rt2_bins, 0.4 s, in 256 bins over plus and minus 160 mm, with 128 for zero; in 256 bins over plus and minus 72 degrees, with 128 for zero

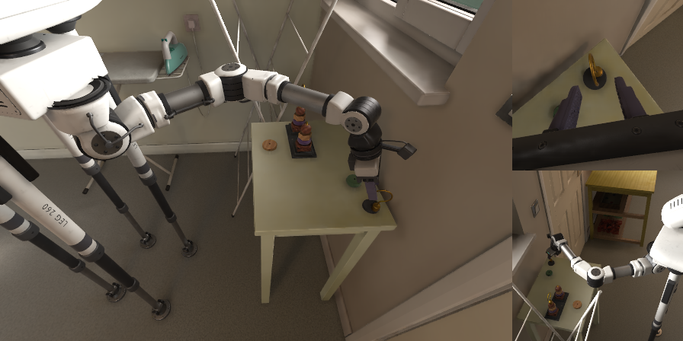R 908 124 90, 41 -7 -91, -17 -99 0, 47. Base. Camera 707 -333 580, -18 66 -73, 97 25 -2

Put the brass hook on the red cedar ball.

0 141 126 100 128 128 129 172 128 128 128
